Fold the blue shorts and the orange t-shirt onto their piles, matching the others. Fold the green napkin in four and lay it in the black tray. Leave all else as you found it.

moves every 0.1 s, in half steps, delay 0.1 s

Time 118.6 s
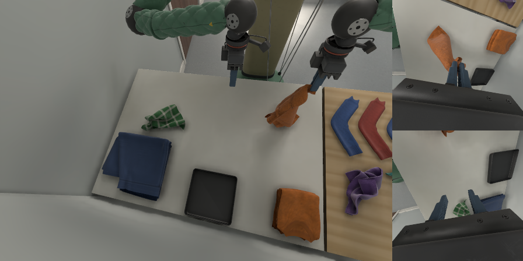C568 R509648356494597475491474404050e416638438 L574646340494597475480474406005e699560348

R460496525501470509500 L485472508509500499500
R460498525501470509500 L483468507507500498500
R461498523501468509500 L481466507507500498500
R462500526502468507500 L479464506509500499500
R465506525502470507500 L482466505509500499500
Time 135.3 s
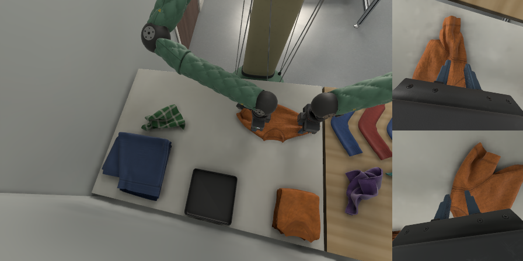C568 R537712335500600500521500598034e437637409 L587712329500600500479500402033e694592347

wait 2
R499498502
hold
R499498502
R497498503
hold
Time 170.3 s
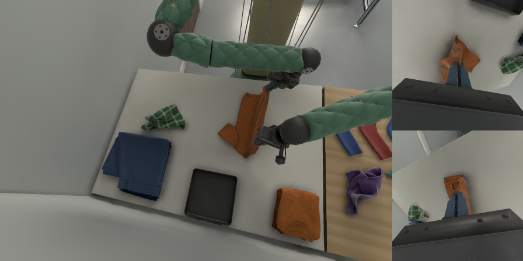C568 R554695374463592511589538473003e453617386 L534695309463592511412462527005e666596338

R518518497501500509500e543482470 L520518496501500509500
R518520497502500507500 L520520496502500507500
R518520497502500507500 L518520497502500507500
R518520497502500507500 L516520497501500509500
R518520497501500509500e547494477 L518520497501500509500
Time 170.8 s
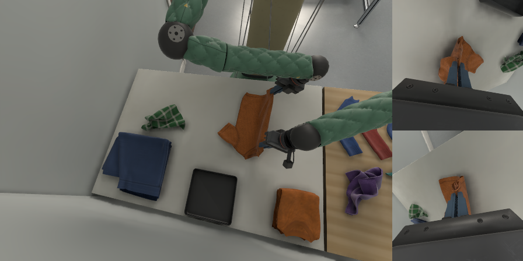C568 R559701372456589513585546474003e464613378 L540701307456589514415454526005e672602341

R520520498501500509500e554476469 L517520499501500509500
R518518495501500509500e550486476 L518518497501500509500
R516520497504500508500e542504486 L518520497503500509500
R515522499504500508500e540516492 L516520497504500508500
R515520499501500509500 L515520499502500507500
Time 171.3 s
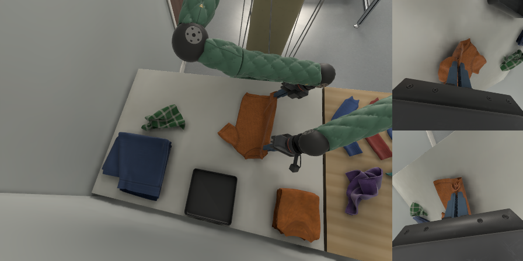C568 R565707370449585516581553476003e476611372 L545707306449584516419446525005e678609345

R515520499501500509500 L513518498501500509500
R516520497502500507500 L517520499502498507500
R518520495503500505500 L518520497502498507500
R518520497501500504500 L518520497500500506500
R518520497501500504500 L516520497501500504500
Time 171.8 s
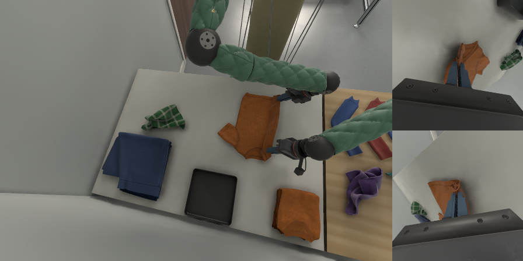C568 R569713368444581518577559477003e485616371 L549714304443581518423441523005e682616349

R516520497501500504500 L516518497501500504500e495526509
R516518497501500504500 L516516497501500504500
R513514498 L513514498
R513510500 L513512500
R508506501 L508506501
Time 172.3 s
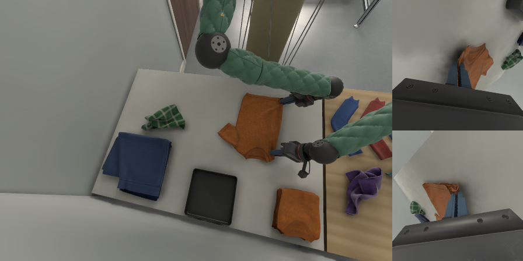C568 R574719367441579518575562477003e493620371 L554719303441579518425438523005e685621352

R506504500 L506502500
L504500501
hold
R499498502
hold
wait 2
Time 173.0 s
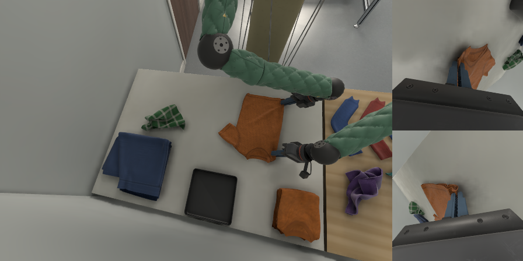C568 R575720367441579518576561477003e495621371 L555720303441579518425438523005e686622352

R497496503 L497496501
L496494501
hold
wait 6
R495496503500500500510 L497496503500500500510
R492494504500500500511 L494494505
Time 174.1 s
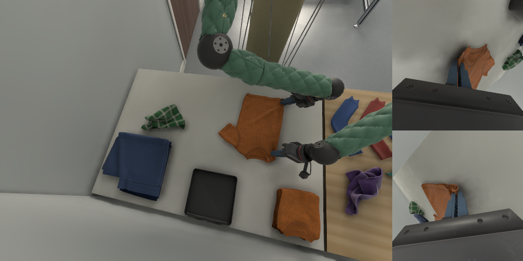C568 R575720367441579518576561477003e494621371 L555720302441579518425438523005e685622352

R492494504 L492492504
R494494505500500500515 L492492504500500500513
R494492505 L492492504
R495492503 L494492505
R495494503
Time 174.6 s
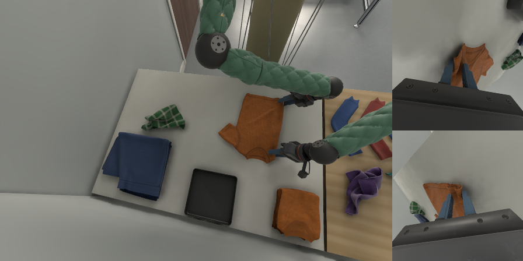C568 R573718367441579518576561477022e493621371 L553719303441578518425438523022e685621352

hold
R504498501 L504498501
R511498499 L511496499
R520496498 L518494495
R525494495e532496491 L523492495e500500500
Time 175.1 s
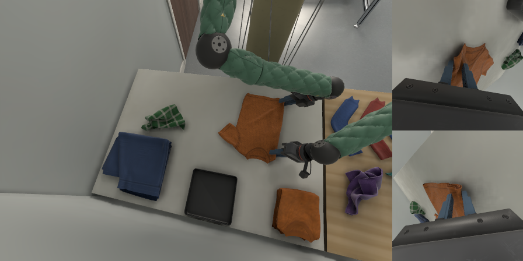C568 R575718367441579518576561477022e493621371 L555718302441579518425438523022e686621352

R527490494e538478485 L527490494499500497500
R528486492499500497504e540462479 L527486494499500496504
R527480494497500491500e524468484 L527482496499500491500
R523476493494500486508 L525478495496500486508
R518474497495500484500 L518470495495500484500
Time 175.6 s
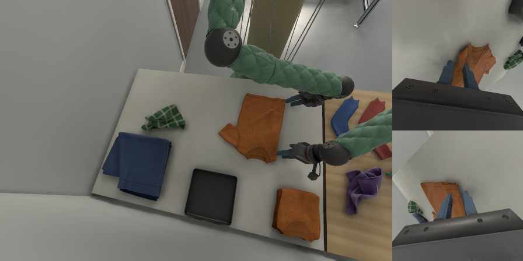C568 R582715365444581517578558476030e501614367 L562716300444581518422442523030e690617352

R513470498495500484503 L513470498495500484504
R506470500495500484500 L504468501495502484500
R501472503495500484504 L499470502495502482504
R494470505497500484500 L494470505495500482500
R488470505497500484504 L492470504495500484504
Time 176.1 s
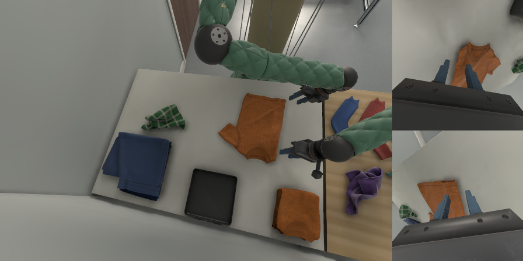C568 R585708364457589513586545474037e493611367 L564708299457589514415455526038e689606348

R486470506495500484500 L487470506495500484500
R486472506495500484504 L485472508495500484503e459470477
R483476507495500484500 L481474508495500484500
R481484508495500484500e450492513 L479480508495500484500
R479488508497500484500 L479488508497500484500
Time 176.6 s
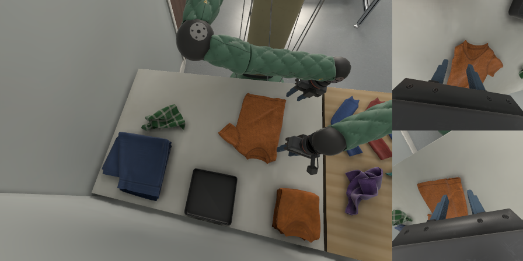C568 R581702365471595509591530472045e480607370 L561702301471595509409469528045e683596343

R477490507496500486500 L476490509496500486500
R474494510496500486500 L475494511496500486500
R469494513496500486500 L467492512496500486500
R462494515497500489500 L462494513496500486500
R460496514497500489500 L460494514495500488500
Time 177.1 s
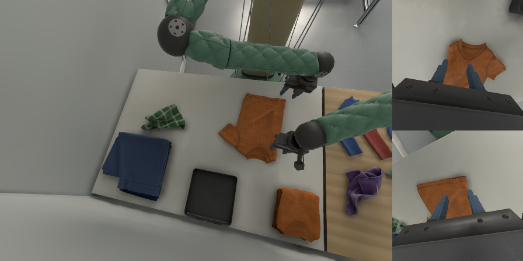C568 R574700367483599505594517472045e466606375 L554701303483598506406482529045e672592339

R458496514496500486500e437500532 L460494514495500488500
R457496516495500488500e437496532 L458494514496500486500e429498486
R457496516495500488500e438496535 L455494515496500486500e425498486
R458498514497500489500e440498537 L458496514495500488500e428500490
R458498514497500489500e441500540 L460498514497500491500
